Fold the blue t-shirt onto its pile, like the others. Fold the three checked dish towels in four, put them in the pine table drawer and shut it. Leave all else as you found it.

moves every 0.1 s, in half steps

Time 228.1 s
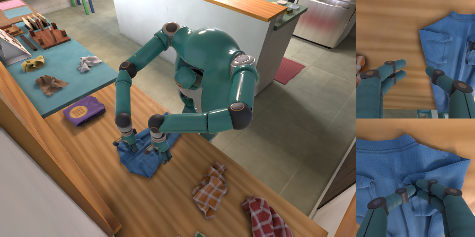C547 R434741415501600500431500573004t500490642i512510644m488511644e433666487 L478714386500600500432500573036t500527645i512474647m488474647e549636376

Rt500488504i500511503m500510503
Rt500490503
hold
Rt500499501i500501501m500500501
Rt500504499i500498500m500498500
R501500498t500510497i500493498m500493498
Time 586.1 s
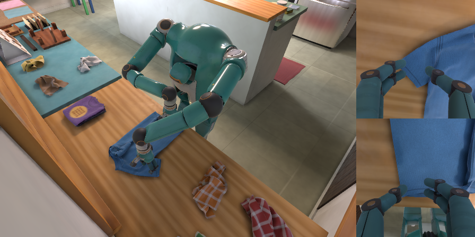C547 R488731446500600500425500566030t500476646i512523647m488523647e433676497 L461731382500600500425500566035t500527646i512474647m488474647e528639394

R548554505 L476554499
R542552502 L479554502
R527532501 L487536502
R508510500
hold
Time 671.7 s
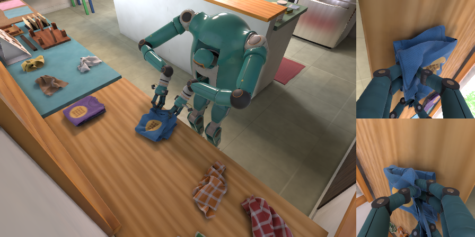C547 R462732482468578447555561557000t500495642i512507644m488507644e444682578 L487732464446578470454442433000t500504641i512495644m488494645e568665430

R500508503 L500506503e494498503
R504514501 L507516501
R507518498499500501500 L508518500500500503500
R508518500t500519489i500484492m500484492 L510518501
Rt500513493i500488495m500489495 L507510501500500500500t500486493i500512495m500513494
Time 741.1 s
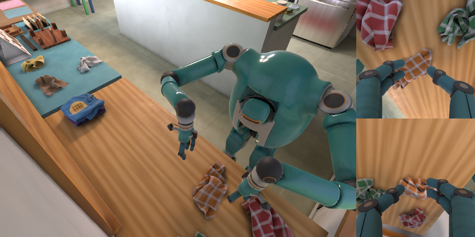C547 R507696380504599484545512589040t500471646i512528646m488528647e489662457 L554697328485599505411488457040t500529645i512472647m488472646e633662318

R555508445508506497500t500507498i500496499m500495499e522488434 L512510429508472494500t500487497i500510498m500510498
R553514446506506498500t500503500i500497500m500497500 L511510432505472494500t500498500i500501500m500501500
R550518453506506498500t500508498i500494499m500494499 L509510443505472494500t500493498i500506499m500506499
R549518454506506498500t500501500i500498500m500498500 L506508452505472494500t500503501i500498501m500498501
R546522454506506498500t500506499i500496499m500496499 L504512463507472495500t500498500i500502500m500502500
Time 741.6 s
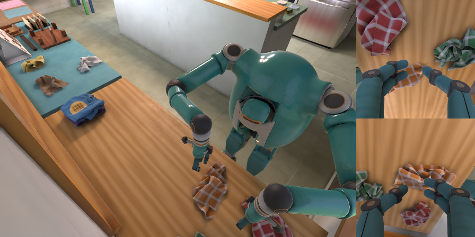C547 R521700366505599491550506586028t500478644i512523646m488523646e496661440 L557699311489599508425497434025t500521644i512479646m488478646e634661317

R544526455506506498500t500498501i500500501m500500501 L501514473507474495500t500503502i500498501m500499501
R543530456504504499500 L499514481505474497500t500502501
R541536457504504502500 L496514488503476498500
R539544458503504505500m500501500 L497516492503478498500
R539552458503502505500 L497516492504478499500
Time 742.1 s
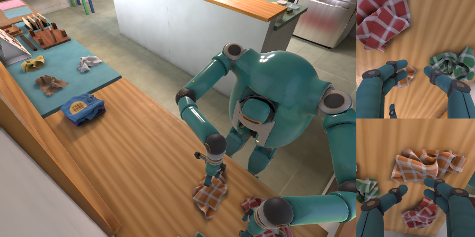C547 R532710354503600496554502584030t500476645i512523647m488523647e508662426 L557703307490599511442503418029t500524645i512477647m488477647e633662317

R539562461502502503500 L498516494504476499500
R537566462502502503500 L498516494504476499500
R535572463505502504500 L498518497504478499500
R533570467 L499518498504480499500
R521546481499502503500 L502512499502488499500
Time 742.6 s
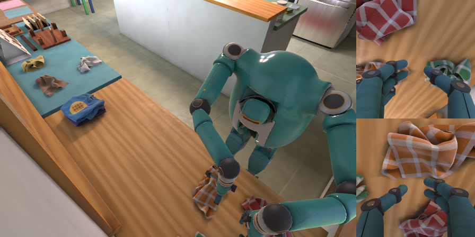C547 R542728344501600500555500584030t500476645i512523647m488523647e523667416 L556708305488598513461507408030t500524645i512477647m488477647e633665318

R505516494 L500504500
hold
R498500501500500500500 L500500500500500500500
R500500500
hold
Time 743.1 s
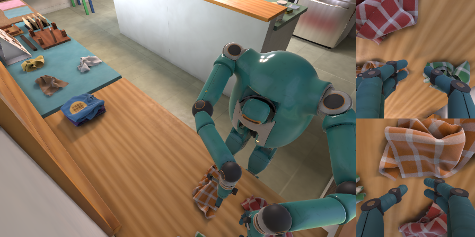C547 R542730343500600500556501583030t500476645i512523647m488523647e524668415 L556708305488599512463507408030t500524645i512477647m488477647e633665318

hold
hold
R501500502
L501502502
hold
L500500500
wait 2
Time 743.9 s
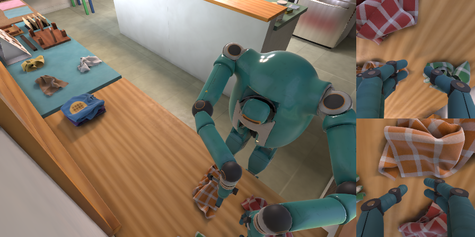C547 R543730343500600500556501583030t500476645i512523647m488523647e524668415 L557709305488599512462507408030t500524645i512477647m488477647e634665318

R482528505
R465552509502500499500
R471556508
R490542502
R500524500
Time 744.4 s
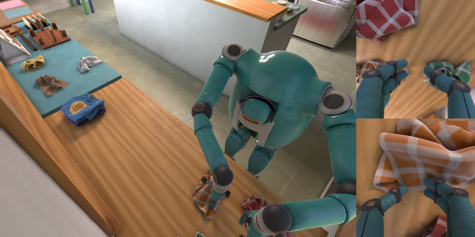C547 R537740345500600501556499583030t500476645i512523647m488523647e525672417 L556709305488599512462507408030t500524645i512477647m488477647e633665318

R502508499
hold
hold
hold
R500502500
R500506500
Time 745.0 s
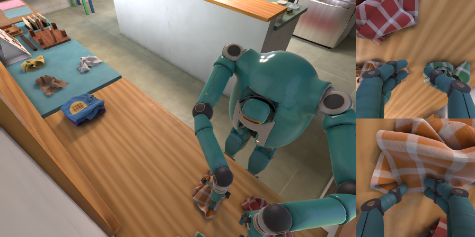C547 R538742344500600500556500583030t500476645i512523647m488523647e525673417 L556709305488598512462507408030t500524645i512477647m488477647e634665318

R500506500
R500506500
R500506500
R500508500
Ri500500499
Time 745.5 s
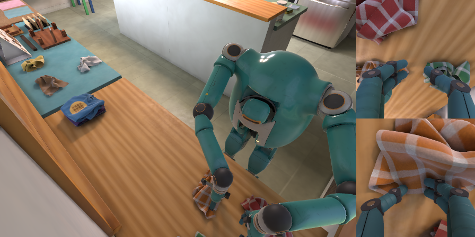C547 R538743344500600500555500583030t500476645i512523647m488523647e526673417 L557708305488599512462507408030t500524645i512477647m488477647e634665318

Ri500498499m500499500
R501506502t500506498i500494498m500494498
R502506503t500514496i500488497m500488497
R503506505t500523491i500482494m500482494
R502504506t500525488i500480492m500480492
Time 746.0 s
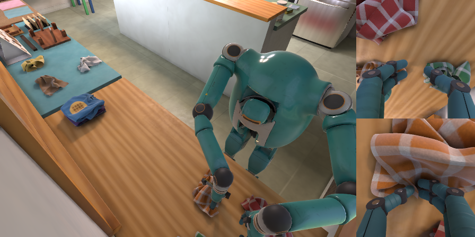C547 R538744345500600500555500583000t500494639i512509642m488509643e525674417 L557709305488598512462507408030t500524645i512477647m488477647e633665318

R501502504t500518491i500484494m500484494
R502500503t500508497i500491498m500492498
R502502503t500505499i500493499m500495499
R502506503t500507498i500492498m500494498
R503508505t500507498m500494498
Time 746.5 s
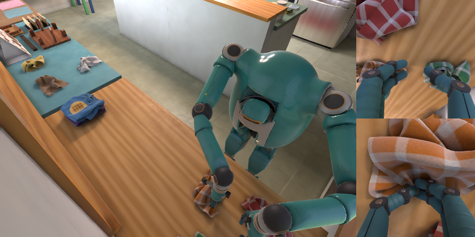C547 R538744346500600500555500583000t500495640i512507643m488506643e525674418 L557708305488598512462507408030t500524645i512477647m488477647e634665318

R503508505t500509496i500491497m500492497
R503508505t500512495i500489496m500490496
R503506505t500515493i500487495m500488495
R505506507t500517490i500485493m500486493
Rt500518489i500484492m500485492
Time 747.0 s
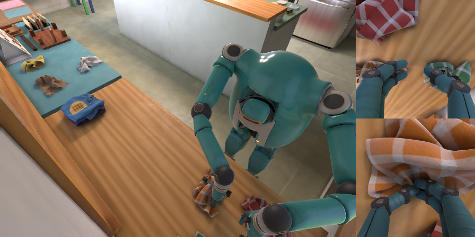C547 R539744347500600500555500583000t500496641i512506643m488505643e524675418 L557709305488598512462507408030t500524645i512477647m488477647e633665318

R502506506i500483492
R502506506
hold
hold
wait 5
R498494504
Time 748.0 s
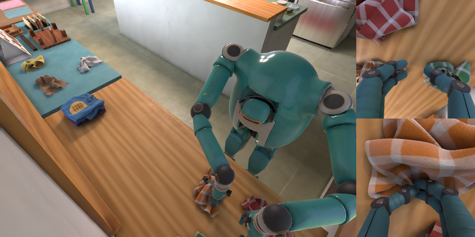C547 R540744347500600500555500583000t500496641i512506644m488505643e523675419 L557709305488598512462507408030t500524645i512477647m488477647e634665318

R499484506
R497474502m500485493
R498472501
R497474502t500518489
R498476504t500519489m500485492
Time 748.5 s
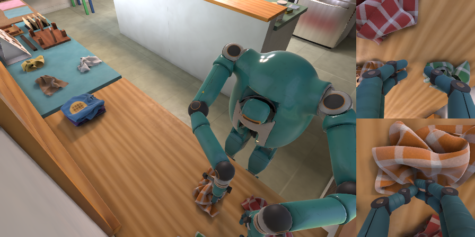C547 R539737348500600500556500583000t500496641i512505644m488505644e520673420 L556708305488598512462507408030t500524645i512477647m488477647e634665318

R498486501
R500496500
Ri500482491m500484492
hold
hold
R492474510500484500500t500520488 L495502503499496498500
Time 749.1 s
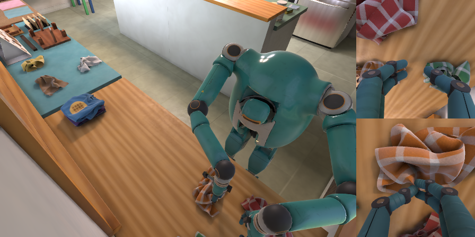C547 R539736348500600500556500583000t500496641i512506644m488505644e520672420 L556708305488598512462507408030t500524645i512477647m488477647e634665318

R484448519500470500500 L492506506499492498500
R479440522499466498500 L491506508501492497500
R480448521500466500500 L491508508499492496500
R482456520500466500500 L490506507498492497500
R480462521500466500500 L491506508498492497500
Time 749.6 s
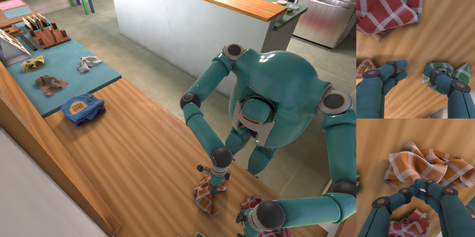C547 R534722354500600500528500596000t500496641i512506644m488505644e511665424 L554710307490599510470507405030t500524645i512477647m488477647e631666319

R480468521500468500500 L492506510501492497500
R480474521500468500500i500482491m500483491 L491506511501492497500
R480478521500468500500 L490508510499492498500
R480478521500468500500 L488508511499490498500
R480480521502468499500 L489508512499490498500
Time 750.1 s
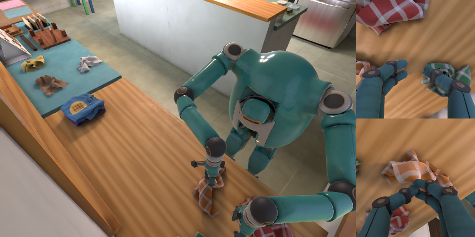C547 R529714359500600500498500600000t500496641i512505644m488505644e504661429 L551712310491599509478507403030t500524645i512477647m488477647e628667320

R480482521502468499500 L489506512501492497500
R479486519500468500500 L489506512501492497500
R481488518500468500500 L489506512499490498500
R484492519500468500500 L489508512499490498500
R484494519500468500500 L487508514499492498500
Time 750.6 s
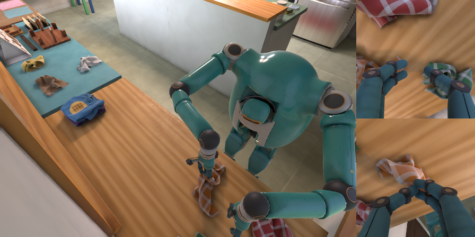C547 R524710365500600500468500595000t500496641i512505644m488505644e499658435 L549714313492599508486507401030t500524645i512477647m488477647e625668321

R484498519500470500500 L487506514499492498500
R483500517500472500500 L487506514499492498500
R484502516501472502500 L489508512499492498500
R484502516501472502500 L489508512499492498500
R486500515500472500500 L487508514501494497500
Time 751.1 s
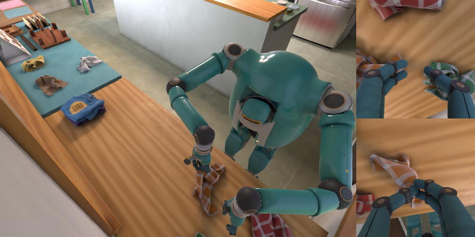C547 R520710369500600501443499582000t500496641i512504644m488505644e496657439 L545715317493600506494506400030t500524645i512477647m488477647e622669322

R486500515500474500500i500483491 L486506515501494497500
R486500515500474500500 L487506514499492498500
R486500515500472500500 L487506514499492498500
R487500514500472500500 L486508515499494498500
R489500512500474500500 L487506514499494498500
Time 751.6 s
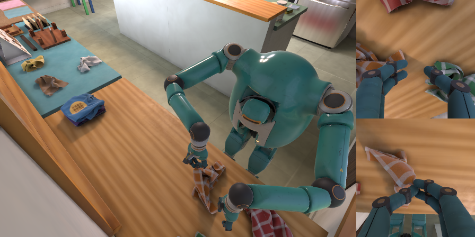C547 R516710373500600501424499565000t500497641i512504644m488505644e493656444 L542717320495600505501505400030t500524645i512477647m488477647e617670324

R493500507500484500500 L491504508500496500500
hold
hold
hold
hold
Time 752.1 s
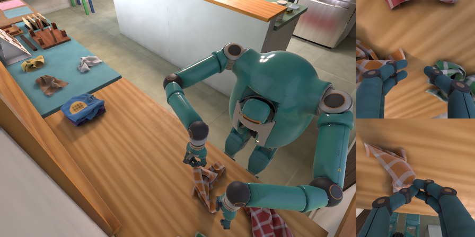C547 R515710374500600501420499559000t500497641i512504644m488505644e492656445 L541718321495600505502505400030t500524645i512477647m488477647e616670324

Rt500520488
hold
R500500500i500483491
L502500499500502500500
R496502498499498498500m500482491 L504500502498514501500
R492502496499496498500i500482490 L503500505498528501500
R492502496500496500500 L503502505498536501500
R494500495 L503500505497536499500
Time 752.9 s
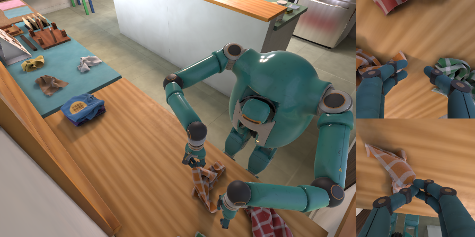C547 R514711374500600500418500558000t500497642i512504645m488505644e492656445 L541718322495600505485504401030t500524645i512477647m488477647e617670324

R494502495500496500500 L506502505497536499500
R494502495 L506502505498536501500t500499500i500501500m500501500
R492502496498496501500 L503502505498536501500
R491502494498496501500 L503500505498536501500
R491502494500496500500 L503502505498536501500e501504502
